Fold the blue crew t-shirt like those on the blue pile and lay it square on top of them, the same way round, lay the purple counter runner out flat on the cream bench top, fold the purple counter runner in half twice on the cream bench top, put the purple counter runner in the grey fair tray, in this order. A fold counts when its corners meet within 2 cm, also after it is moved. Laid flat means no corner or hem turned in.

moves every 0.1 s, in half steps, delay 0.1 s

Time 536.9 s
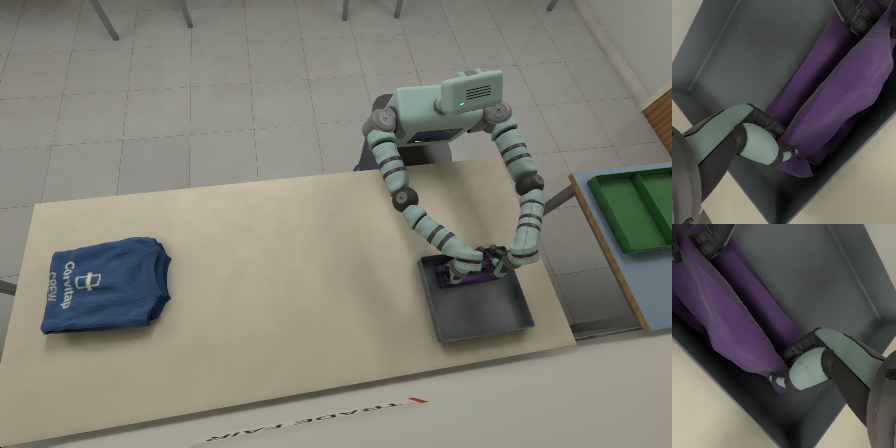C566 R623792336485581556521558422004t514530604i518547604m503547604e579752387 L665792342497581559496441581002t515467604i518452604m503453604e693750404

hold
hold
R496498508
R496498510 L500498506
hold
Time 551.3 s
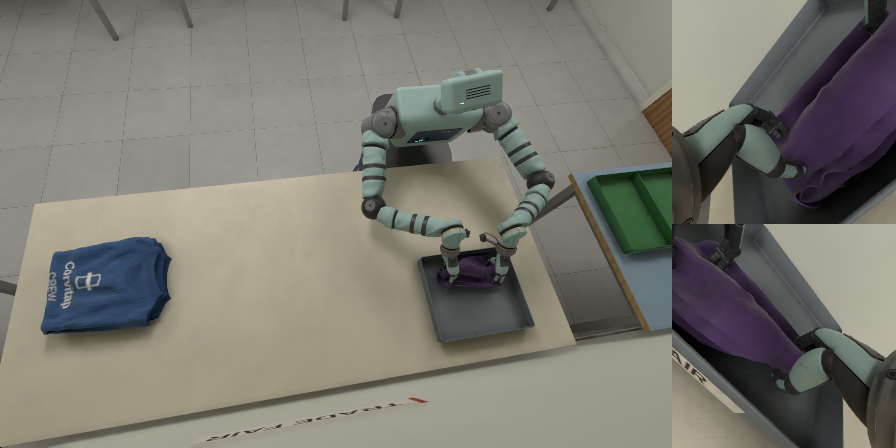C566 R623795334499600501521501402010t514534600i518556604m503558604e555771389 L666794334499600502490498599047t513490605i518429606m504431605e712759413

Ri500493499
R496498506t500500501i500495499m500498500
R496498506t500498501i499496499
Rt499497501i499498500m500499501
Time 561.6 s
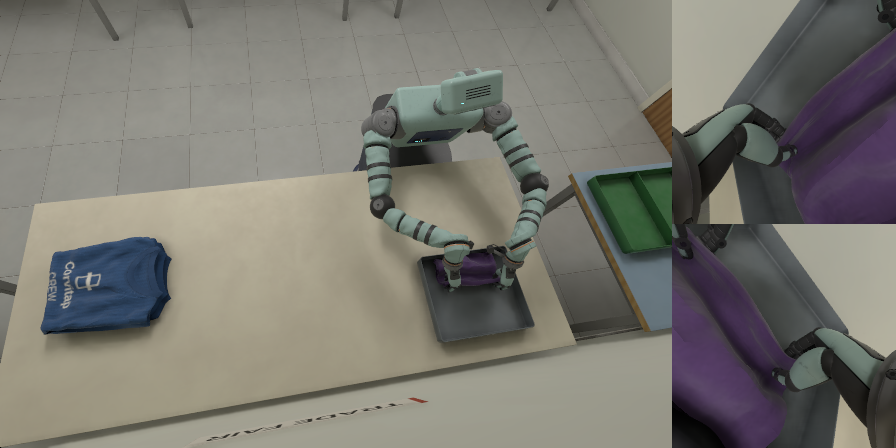C566 R623793325497599513522514403001t514536602i518549605m504550604e562765387 L668793326499599514492486599000t513466603i516453605m504454604e703756408

R500486492498500500500m500495498 L500486496
R500486490496500498500i499486494 L500488496498500500500
R500488488496500498500 L500488494496500500500t502481492
R500490486494500500500 L500488494494500500500
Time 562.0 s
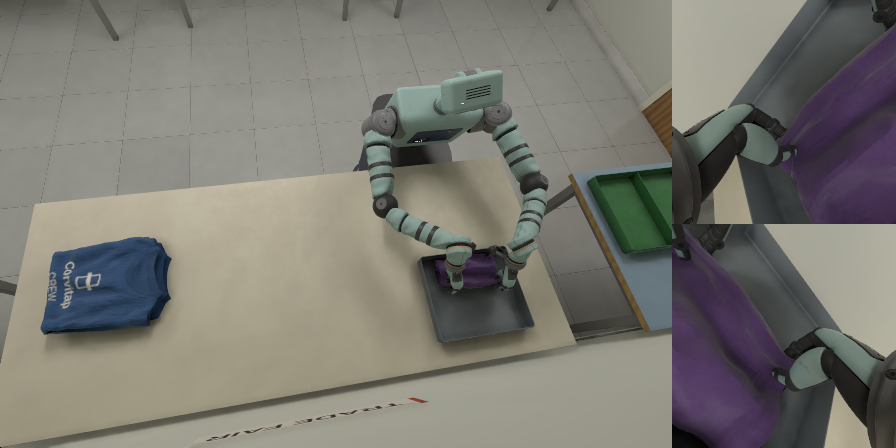C566 R623791322497599512522512403001t514536602i517549605m504550604e564763386 L669791324499599513492487599000t514466604i518454606m504454604e702755408

R502490486494500500500 L500490494494500500500
R502490486496500498500 L502490494494500500500i498515493
R502490488496500498500 L502490494m500505497
R500492488494500498500 L500490494496500498500i498516493
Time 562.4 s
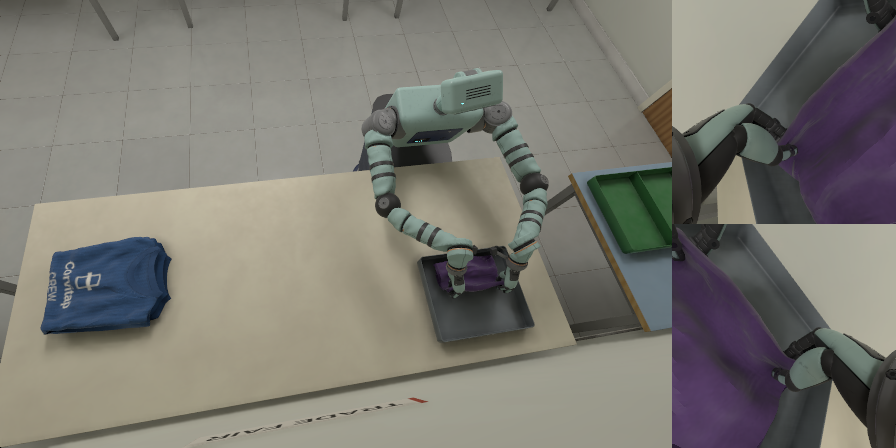C566 R624790318498600509522509403001t514536602i517549605m504550604e566761386 L669790322499600509492491599000t514466604i518454606m504453604e702755408

R500492486494500500500 L500490494494500498500
R500492490 L500492496m500505498
R500492494496500500500 L502492498496500500500
R500494498 L500494500
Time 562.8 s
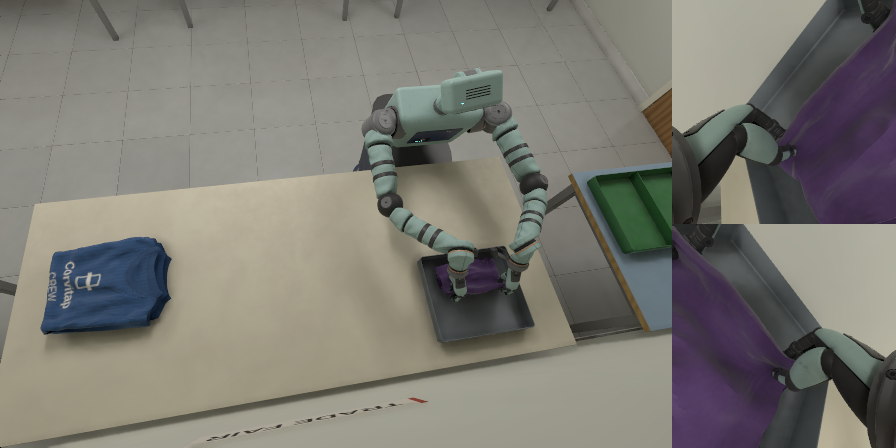C566 R625789315498600505522505403001t514536602i517549605m504550604e567760386 L669789320500600506492494599000t513466604i516453606m504454604e701754407

hold
hold
R498496504 L500496502
R498490502 L500490502
R498484502502500500500 L498482504502500500500
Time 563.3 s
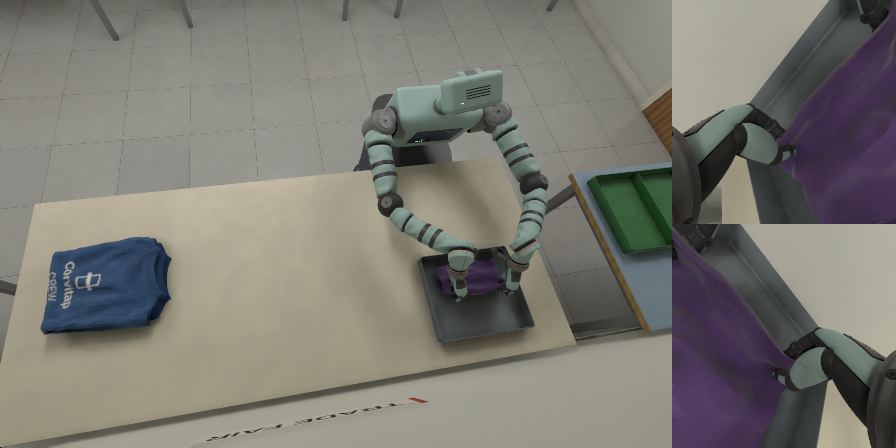C566 R625788314498600505522505403001t514536602i517549605m504550604e567760386 L669789320500600506492494599000t513466604i516453606m504454604e701754407

R500476504504500500500 L498474504504500500500
R500468504506500500500 L498468504504500500500
R498460504506500500500 L500462504506500500500
R498458504506500502500 L500456504506500500500
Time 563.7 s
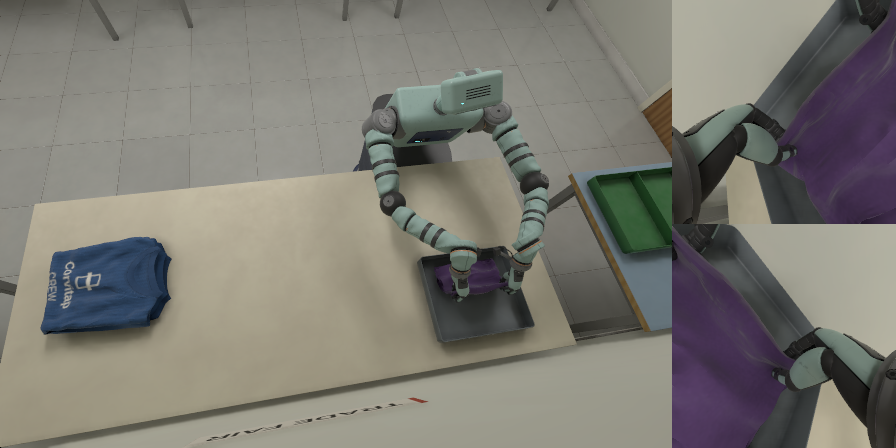C566 R625783314498600508522509403001t514536602i517549605m504550604e570755386 L669783320499600509492491599000t513466604i516454606m504454604e699750406

R498458504506500502500 L498456506506500500500
R500456506506500502500 L498458508506500502500
R498458510m500495498 L498458510504500502500
R496458512 L498458514504500500500
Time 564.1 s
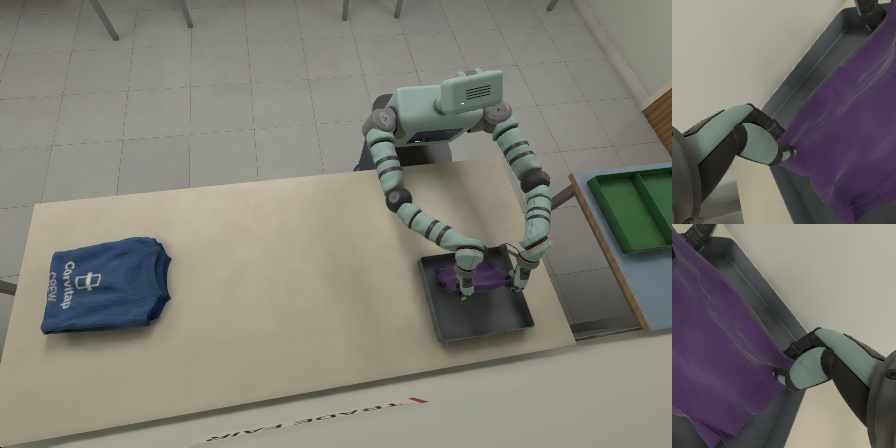C566 R625775314497599513522513403001t514536602i517549605m504550604e573749386 L669775321499599513492487599000t513466604i516454606m504454604e697746405

R496458516502500500500 L498458516
R496460518 L498460518
R496460520 L496460522
R496460520 L496460522e506478502
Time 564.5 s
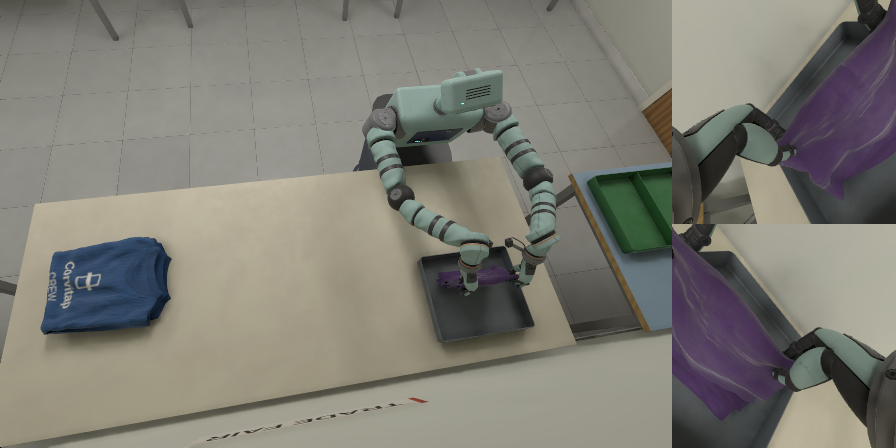C566 R624766317497599514522514404001t514536602i517549605m504550604e573744386 L669766324499599515492485599000t513466604i516454606m504454604e698741406

R496460520 L498460520t502480491
R496460520 L496460520
R496458518 L496458520
R496460518e500474502 L496460518
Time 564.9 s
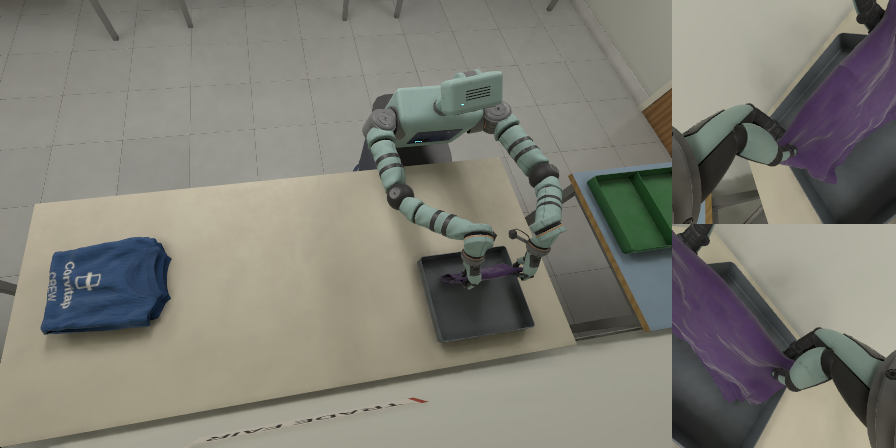C566 R624758321497599514522514404001t514536602i517549605m504550604e572741385 L668758328499599515492485599000t513466604i516454606m504454604e700736407

R496464516 L498462516
R498466512 L498466512
R498474508 L498474508
R498482508 L500482506
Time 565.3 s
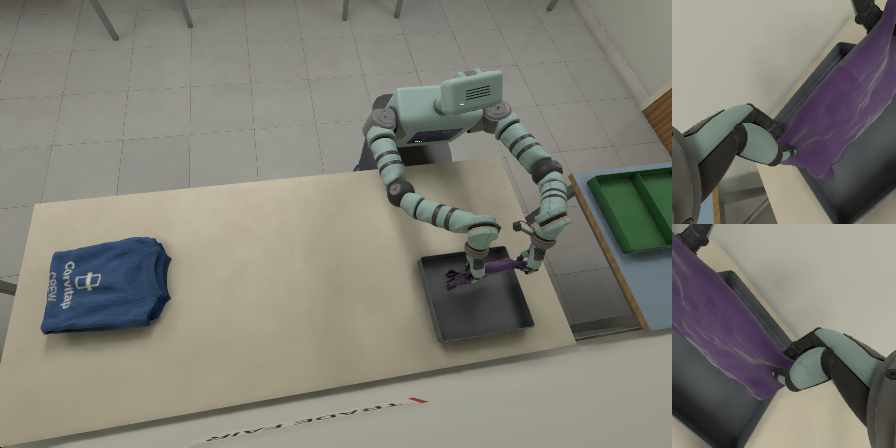C566 R623750323496599514522514404001t514536602i517549605m504550604e572737386 L668750330499599515492485599000t513466604i516454606m504454604e699732407

R498490506 L500490506
hold
L498496504
hold
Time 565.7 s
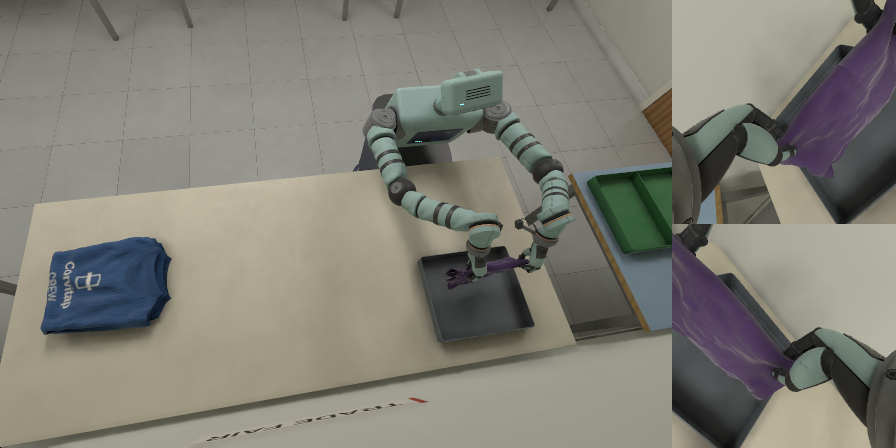C566 R623749323496599514522514404001t514536602i517549605m504550604e572736386 L668749330499599515492485599000t513466604i516454606m504454604e699732407

hold
hold
R498498506
hold
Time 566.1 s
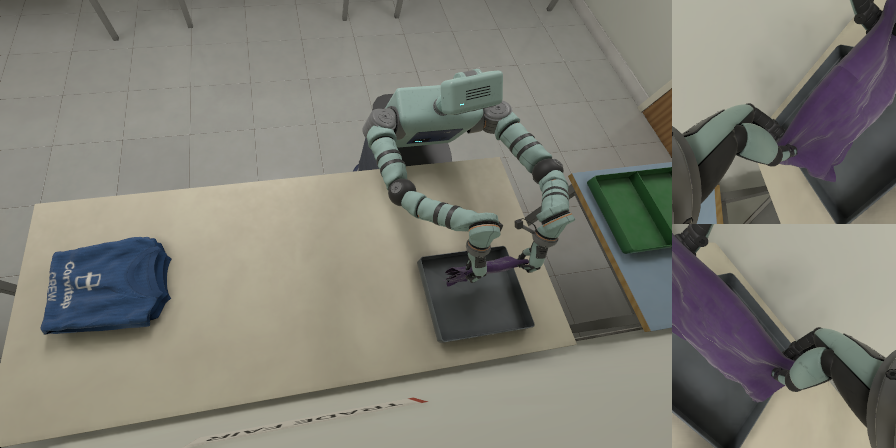C566 R623749323496599514522514404001t514536602i517549605m504550604e572736386 L668749330499599515492485599000t513466604i516454606m504454604e699732407

hold
hold
hold
hold
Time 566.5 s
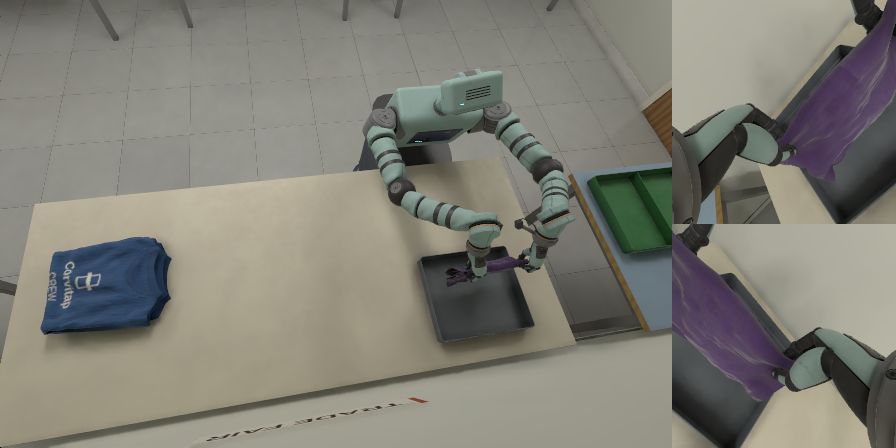C566 R623749323496599514522514404001t514536602i517549605m504550604e572736386 L668749330499599515492485599000t513466604i516454606m504454604e699732407

hold
hold
hold
R496498510498500500500 L498498508498500500500
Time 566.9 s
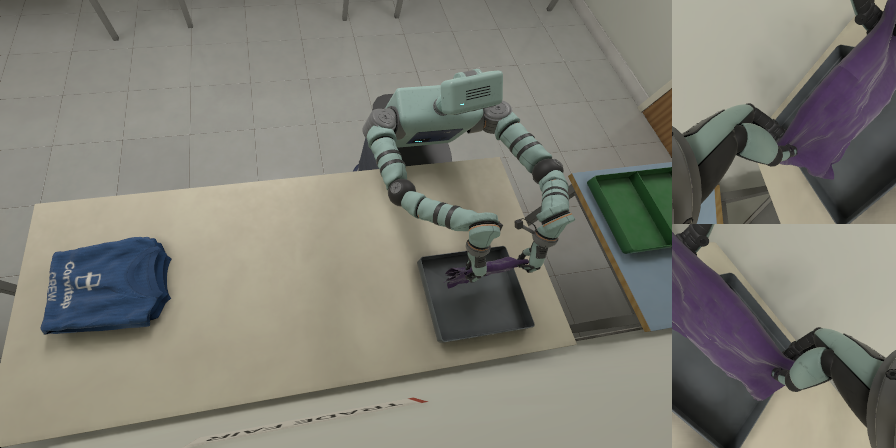C566 R623749323496599514522514404001t514536602i517549605m504550604e572736386 L668749330499599515492485599000t513466604i516454606m504454604e699732407

R496498516 L498498512
R496500522496500498500 L498500518496500500500
R496502528494500498500 L496502524494500500500
R494506532494500498500 L496504526494500500500
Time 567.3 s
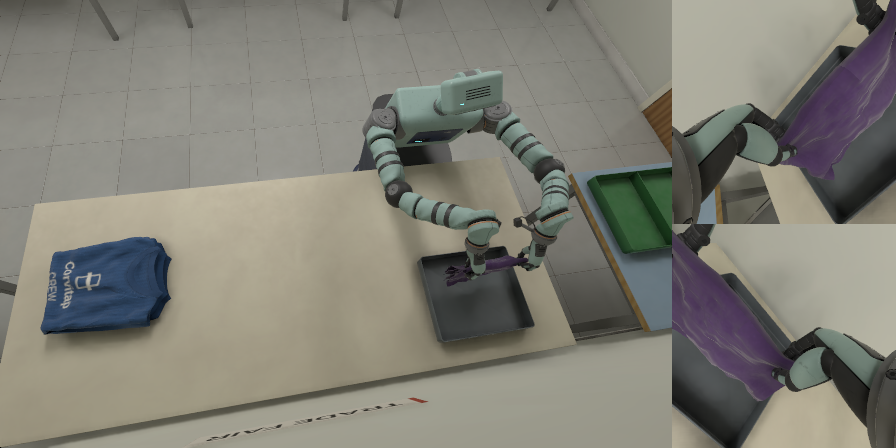C566 R623750326497599511522511403001t514536602i517549605m504550604e567741385 L667750333499599512492488599000t513466604i516454606m504454604e704733409

R494506532494500498500 L496506524494500498500
R494506530496500498500 L496508524494500498500
R494508528496500500500 L496508524494500500500
R494510526494500500500 L496510522494500500500
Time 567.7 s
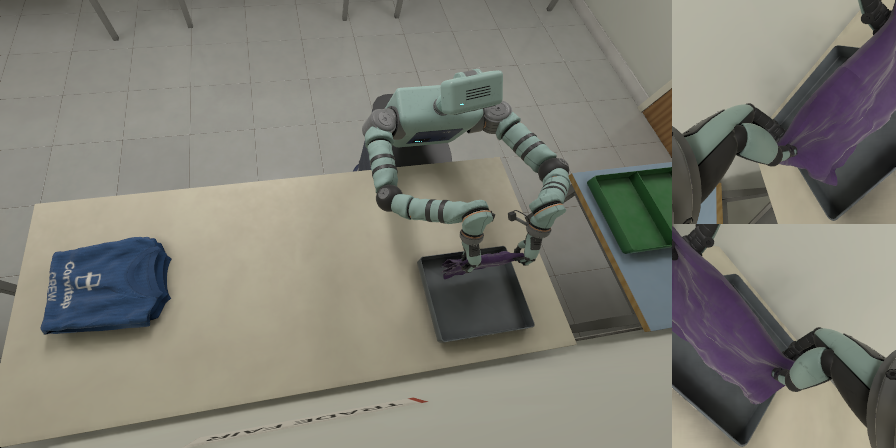C566 R622752332498600506522507403001t514536602i517549605m504550604e561745384 L667752337500600507492493599000t513466604i516454606m504454604e710736411

R496512526494500498500 L498512522494500500500
R496514526494500498500 L496514520494500500500
R496516524494500498500 L498514518494500500500
R496516524494500498500 L496516518494500500500
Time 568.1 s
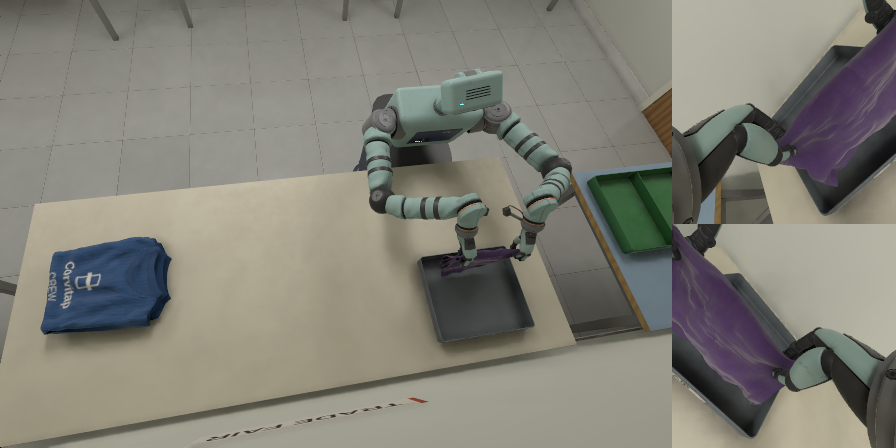C566 R621756337500600501522501403001t514536602i517549605m504550604e556750384 L666755341500600502492498600000t513466604i516454606m504454604e714739414

R496514520494500500500 L498516516494500500500
R496510516496500500500 L498512514496500500500
R498508512498500498500 L498506510496500500500
R498502508
